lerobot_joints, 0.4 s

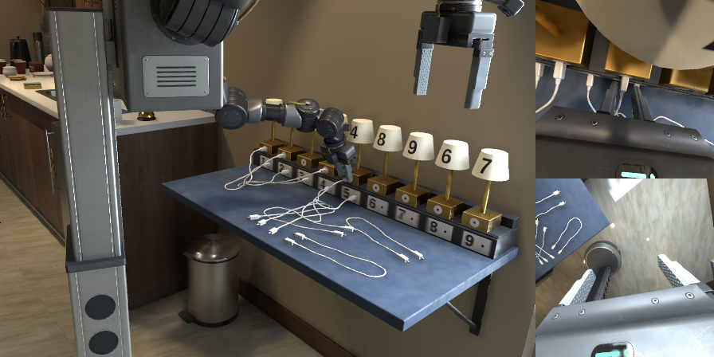R joints -23 133 22 119 -62 30 143, 417 -435 492, 0 0 -100, 0 -100 0, 110. L joints 35 15 -28 65 -27 -68 69, 675 271 102, 43 15 -89, 34 -94 0, 25. Torso joints 924. Base. Camera -110 -1039 604, 34 88 -33, 94 -35 3
{"right_j1.pos": -22.5, "right_j2.pos": 133.1, "right_j3.pos": 21.6, "right_j4.pos": 119.0, "right_j5.pos": -62.4, "right_j6.pos": 30.0, "right_j7.pos": 143.4, "right_grip.pos": 100, "left_j1.pos": 34.7, "left_j2.pos": 15.3, "left_j3.pos": -27.8, "left_j4.pos": 65.2, "left_j5.pos": -27.4, "left_j6.pos": -68.0, "left_j7.pos": 68.9, "left_grip.pos": 23, "t1.pos": 924.1, "forward.pos": 0.0, "left.pos": 0.0, "turn_left.pos": 0.0}

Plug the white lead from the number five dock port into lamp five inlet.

{"right_j1.pos": -22.6, "right_j2.pos": 133.2, "right_j3.pos": 21.6, "right_j4.pos": 119.0, "right_j5.pos": -62.3, "right_j6.pos": 30.0, "right_j7.pos": 143.4, "right_grip.pos": 100, "left_j1.pos": 25.1, "left_j2.pos": 14.4, "left_j3.pos": -20.8, "left_j4.pos": 84.5, "left_j5.pos": -33.4, "left_j6.pos": -80.7, "left_j7.pos": 71.8, "left_grip.pos": 23, "t1.pos": 924.0, "forward.pos": 0.0, "left.pos": 0.0, "turn_left.pos": 0.0}
